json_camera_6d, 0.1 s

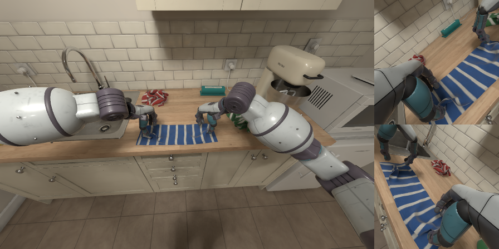R 93 8 638, -1 71 71, -57 -59 58, 52, tips 22 22 153, 30 94 155, 6 95 155. L -186 16 627, 2 70 72, -21 70 -68, 50, tips 21 -23 153, 30 -94 155, 6 -94 154. Base. Head -5 45. Camera 1450, 0 -71 -71
{"right": {"position": [0.093, 0.008, 0.638], "rotation": [-0.825, 0.394, -0.405, -0.565, -0.586, 0.581], "gripper": 0.052, "thumb": [0.022, 0.022, 0.153], "index": [0.030, 0.094, 0.155], "middle": [0.006, 0.095, 0.155]}, "left": {"position": [-0.186, 0.016, 0.627], "rotation": [0.978, 0.140, -0.157, -0.210, 0.702, -0.681], "gripper": 0.050, "thumb": [0.021, -0.023, 0.153], "index": [0.030, -0.094, 0.155], "middle": [0.006, -0.094, 0.154]}, "base": [0.000, 0.000, 0.000], "head": [-0.086, 0.785]}

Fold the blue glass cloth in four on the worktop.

{"right": {"position": [0.090, 0.019, 0.649], "rotation": [-0.836, 0.386, -0.391, -0.549, -0.589, 0.593], "gripper": 0.052, "thumb": [0.022, 0.022, 0.153], "index": [0.029, 0.095, 0.155], "middle": [0.006, 0.095, 0.155]}, "left": {"position": [-0.182, 0.028, 0.638], "rotation": [0.985, 0.121, -0.123, -0.173, 0.697, -0.696], "gripper": 0.053, "thumb": [0.021, -0.021, 0.153], "index": [0.030, -0.095, 0.155], "middle": [0.006, -0.094, 0.154]}, "base": [0.000, 0.000, 0.000], "head": [-0.086, 0.785]}
